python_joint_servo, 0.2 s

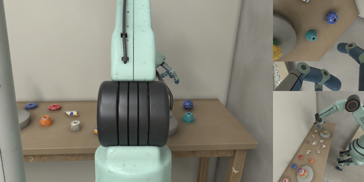R joints 0 36 86 -44 59 109, 560 -151 176, 2 -59 -80, 11 -80 59, 68, tips 0 29 102, 42 25 147, -42 24 147. Torso joints 291. Base. Camera -407 0 514, 93 -1 -37, -1 -100 1
arm.servo_j([0.003, 0.631, 1.499, -0.768, 1.024, 1.906])
arm.gripper.move(0.068)
arm.move_thumb(0.000, 0.029, 0.102)
arm.move_index(0.042, 0.025, 0.147)
arm.move_middle(-0.042, 0.024, 0.147)
torso.move(0.291)
base.move(0.000, 0.000, 0.000)

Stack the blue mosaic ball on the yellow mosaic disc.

arm.servo_j([0.073, 0.786, 1.340, -0.819, 0.963, 1.864])
